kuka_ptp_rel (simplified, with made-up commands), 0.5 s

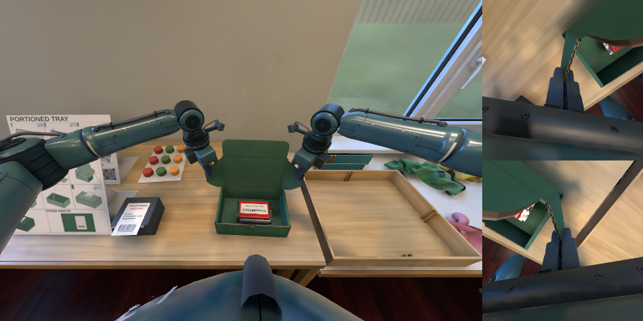R joints 89 38 -93 94 88 -80 6, 506 -152 185, 7 8 -99, 77 -64 0, 2. L joints 79 38 -81 96 81 -87 7, 499 145 185, 8 -9 -99, -77 -64 0, 2. Torso joints 446. Base. Camera 113 7 582, 75 6 -66, 8 -100 0

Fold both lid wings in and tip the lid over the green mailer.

R: PTP_REL {A1 -0.78, A2 -6.47, A3 0.80, A4 2.92, A5 -5.47, A6 -4.40, A7 57.97}
R: GRIP(0.0)
L: PTP_REL {A1 -1.47, A2 -6.64, A3 0.94, A4 3.09, A5 -6.40, A6 -5.40, A7 57.05}
L: GRIP(0.0)
